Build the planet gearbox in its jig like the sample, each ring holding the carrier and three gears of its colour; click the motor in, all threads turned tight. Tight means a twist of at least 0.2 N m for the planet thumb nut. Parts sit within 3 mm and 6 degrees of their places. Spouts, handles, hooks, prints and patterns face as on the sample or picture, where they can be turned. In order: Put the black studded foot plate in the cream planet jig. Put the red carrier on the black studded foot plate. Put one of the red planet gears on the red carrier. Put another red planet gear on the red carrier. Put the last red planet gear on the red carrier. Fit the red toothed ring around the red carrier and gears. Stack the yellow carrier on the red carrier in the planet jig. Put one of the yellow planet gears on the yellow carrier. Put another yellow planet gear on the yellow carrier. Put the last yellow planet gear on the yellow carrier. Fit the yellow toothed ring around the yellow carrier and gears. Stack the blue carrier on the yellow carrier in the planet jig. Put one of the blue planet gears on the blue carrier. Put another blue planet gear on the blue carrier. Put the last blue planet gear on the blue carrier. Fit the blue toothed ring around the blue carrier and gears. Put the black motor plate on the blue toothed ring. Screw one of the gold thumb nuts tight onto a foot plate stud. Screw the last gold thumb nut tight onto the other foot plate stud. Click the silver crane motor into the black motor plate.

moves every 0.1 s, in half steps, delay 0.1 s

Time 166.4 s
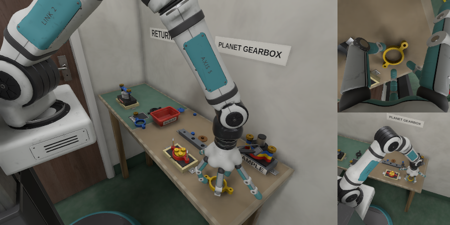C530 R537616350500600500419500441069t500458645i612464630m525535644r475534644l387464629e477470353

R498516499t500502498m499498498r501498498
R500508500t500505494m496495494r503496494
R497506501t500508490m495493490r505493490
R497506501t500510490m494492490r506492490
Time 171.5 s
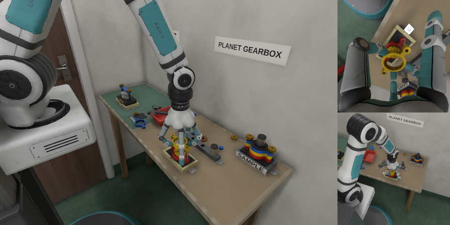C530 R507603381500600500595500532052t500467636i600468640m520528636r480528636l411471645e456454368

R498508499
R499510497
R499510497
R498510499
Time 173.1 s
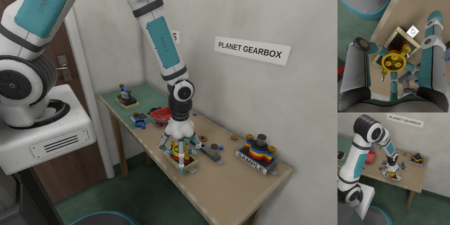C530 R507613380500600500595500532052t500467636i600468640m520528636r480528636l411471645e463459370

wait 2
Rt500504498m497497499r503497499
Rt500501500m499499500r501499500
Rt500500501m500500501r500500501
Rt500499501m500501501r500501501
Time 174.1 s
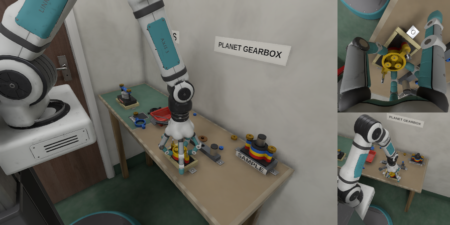C530 R507613381500600500595500532056t500465638i600468640m521529638r479530638l411471645e463459370

Ri502499498m500501501r500501501l496499498
Rt500499501i506498495r500500499l487495492
R500498500t500498500i505498496l485495491
Ri512496490m501500500r499500500l485495490
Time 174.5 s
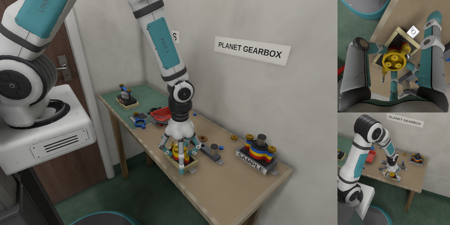C530 R507613380500600500595500532059t500463640i600468640m522531640r478531641l409471645e463459370

R498496499l488496491
R499490497l491497493
R498480499t500502497i506498494m499499498r501498498l494498495
R499460504500506500500t500506493m497496494r503496494
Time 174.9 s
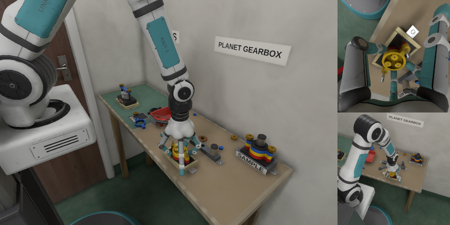C530 R507612381500600500595500532061t500461640i608465634m523531640r478531640l390464632e463458370

R498444512500514500500r503496494
R500448534500534500500m498497495r502497495
R499464556500552500500
R499482580500562500500
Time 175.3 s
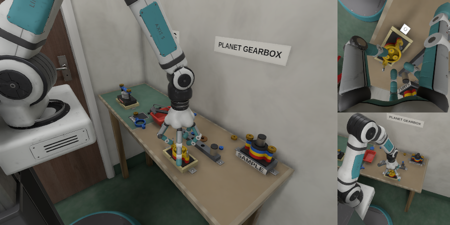C530 R507603384500600500598500519050t500467634i608465633m519527634r481527634l387464629e455454369

R499494599500562500500t500500502m499499499r501498499
R498500609502546501500t500502502i502499498m498497498r502497498l502501502
R500498611502526501500t500501499i505499496m500500499r500500499l500500499
R498498611502512501500t500500499m500501500r499501500
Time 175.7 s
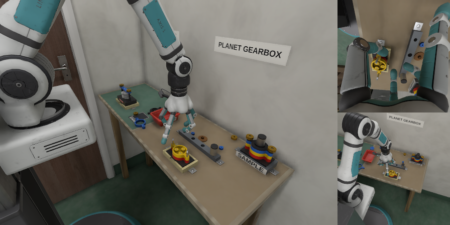C530 R507600404500600499598500478047t500468635i608465633m518525632r482525632l387464630e454455378

R500498611t500499499i504499496l499499499
R498500609t500500499i503499497
R500500605t500500499i503499497
R499498592
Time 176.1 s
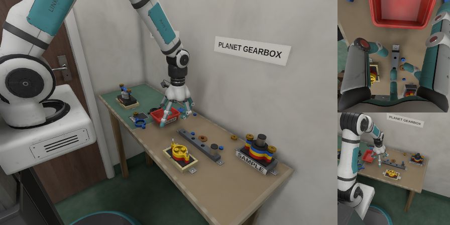C530 R507600428500600499596500473048t500468634i610465632m518526632r481526632l387463629e455460389

R499498573
R500498546
R499498523
R499496508i502499498
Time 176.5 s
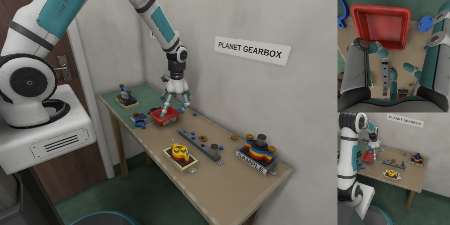C530 R507601444500600499596500473048t500468633i612464631m518526632r481526632l387463629e455464397

hold
hold
Ri500500499
hold
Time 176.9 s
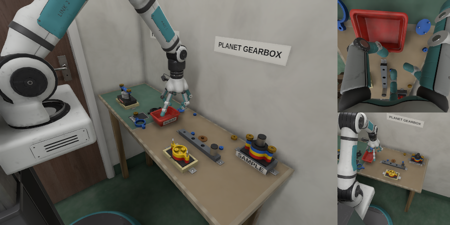C530 R507600446500600500596500473048t500468633i613463629m518526632r481526632l387463629e455464398

hold
R501498496i503499497
Ri504499496
R501498496i504499496
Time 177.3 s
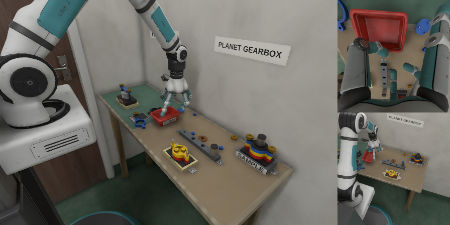C530 R507600446500600500596500473048t500468633i609465633m518526632r481526632l387463629e455464398

Ri504499496
hold
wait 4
R501498496496500499500
R505498497490500499500
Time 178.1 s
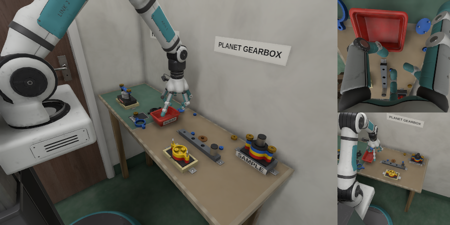C530 R507600446500600500596500473048t500468633i611464631m518526632r481526632l387463629e455464398

R511498499479500500500
R515500499471500499500
R521500499463500498500
R527500496457500497500
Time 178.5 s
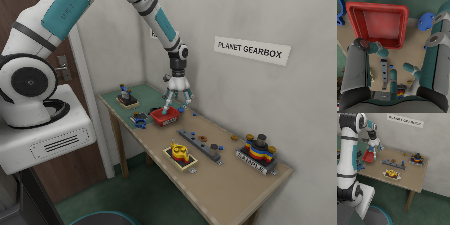C530 R509600446500599486596496474048t500468633i611464631m518526632r481526632l387463629e457468402

R524502497459500497500
R520508496465500497500
R511512497475500498500
R507514498485500499500
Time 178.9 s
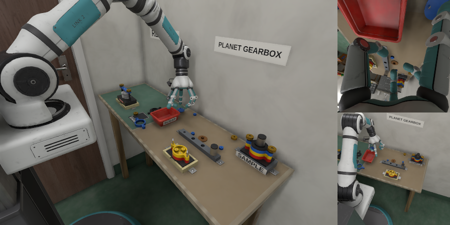C530 R514601445501592461596488475048t500468633i611464631m518526632r481526632l387463629e460480412

R503516497494500500500
R499520496
R499516497
R500508500
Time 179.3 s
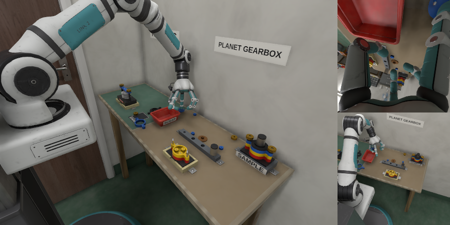C530 R515604444502588452596486477048t500468633i611464631m518526632r481526632l387463629e462486415

R498502499i502499498
R494500500
R488500505
R484500510i502499498
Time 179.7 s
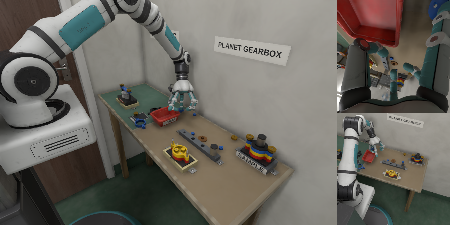C530 R515606445502588453596486477048t500468633i611464631m518526632r481526632l387463629e462486415

R479498512i502498497
R477498513i503498497
R476500515i504498495
R476500515
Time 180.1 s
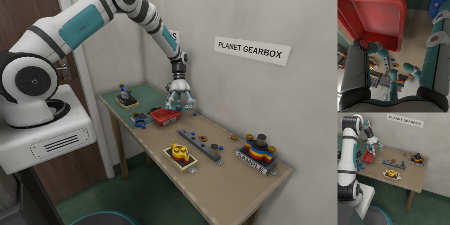C530 R511606448502588453596485477048t500468633i612464630m518526632r481526632l387463629e460486417

R476498515
R477498513
R479498514
R479498514
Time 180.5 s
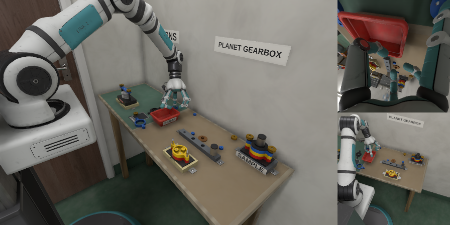C530 R507606451502588453596485477048t500468633i612463629m518526632r481526632l387463629e458486419

R479500514i504499495
R481500513i504499495
R487498508i504499495
R493498502i504498494
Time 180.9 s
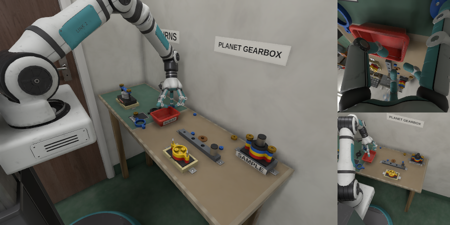C530 R502606455502588452596485477048t500468633i612464629m518526632r481526632l387463629e455486420

R496498499i504498494
R499494497i505498493
R499484497i505498493
R501476498i504499495
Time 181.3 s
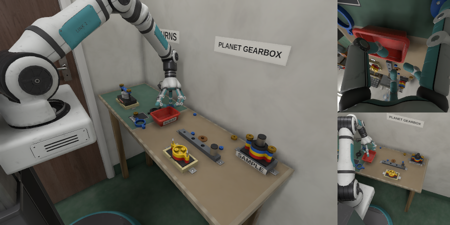C530 R501606456502588452596486477048t500468633i613463629m518526632r481526632l387463629e455486421

R501480498i502500498
Ri501500499
Ri501500499
Ri501500499
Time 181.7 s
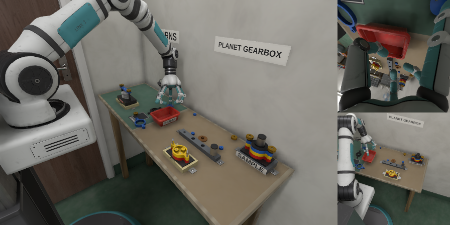C530 R501603456502588452596486477048t500468633i613463629m518526632r481526632l387463629e454484420

R499496497
R499488497
R500482500502500501500
R499482510509502499500
R499486523516506497500
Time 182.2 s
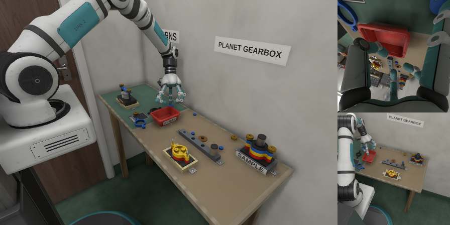C530 R501601456502588453596486477048t500468633i612464630m518526632r481526632l387463629e454483419

R497490541526508498500
R496498558534510498500
R494510570539512498500
R493524573539512498500
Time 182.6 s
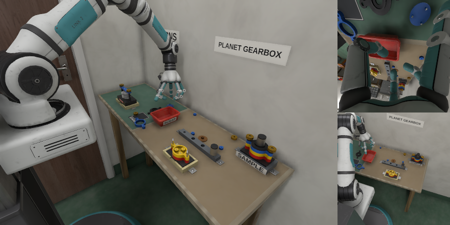C530 R500600466501595468595489469048t500468633i612464630m518526632r481526632l387463629e453480417

R494540565536512499500
R496552551532510500500
R498544533523506501500
R499528516515504501500
